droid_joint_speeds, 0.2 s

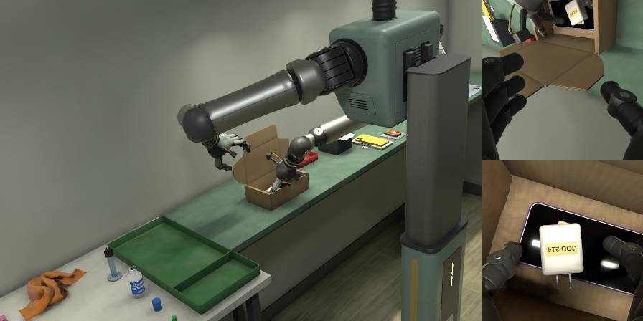R joints 29 19 -72 89 -10 -63 154, 527 20 885, 53 12 -84, 34 -94 8, 80, tips 0 -50 145, 23 102 129, 0 48 147, -23 100 131. L joints 65 57 -82 93 -47 21 23, 553 172 1076, 9 -72 -69, 25 69 -68, 75, tips 0 48 145, 23 -45 147, 0 -45 147, -23 -45 147. Torso joints 941. Base. Camera -737 1266 1798, 69 -60 -40, -69 -72 -11

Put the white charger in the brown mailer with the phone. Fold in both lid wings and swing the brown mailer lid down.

[-0.01, 0.01, 0.02, 0.03, -0.02, -0.02, 0.00, 0.36, 0.000, 0.000, 0.000, 0.000, 0.000, 0.000, 0.000, 0.000, 0.000, 0.000, 0.000, 0.000, 0.00, 0.00, 0.00, 0.00, 0.00, 0.00, 0.00, 0.37, 0.000, 0.022, 0.000, 0.000, -0.018, 0.000, 0.000, -0.018, 0.000, 0.000, -0.018, 0.000, 0.000, 0.000, 0.000, 0.00]
